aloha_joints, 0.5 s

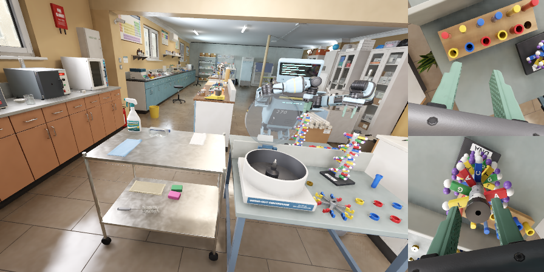R joints 138 9 -75 88 -73 106 -137, 450 12 331, -1 1 -100, -65 76 1, 39. L joints 144 50 -86 99 -77 95 20, 536 248 334, 21 -13 -97, -52 -85 0, 36. Torso joints 347. Base. Camera 1801 -595 618, -91 -10 -40, -14 99 6
[2.509, 0.871, -1.504, 1.725, -1.340, 1.649, 0.348, 0.33, 2.407, 0.161, -1.317, 1.542, -1.271, 1.857, -2.390, 0.35, 0.347, 0.000, 0.000, 0.000]

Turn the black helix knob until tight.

[2.509, 0.870, -1.504, 1.724, -1.340, 1.649, 0.348, 0.33, 2.408, 0.161, -1.315, 1.540, -1.270, 1.859, -2.391, 0.00, 0.347, 0.000, 0.000, 0.000]
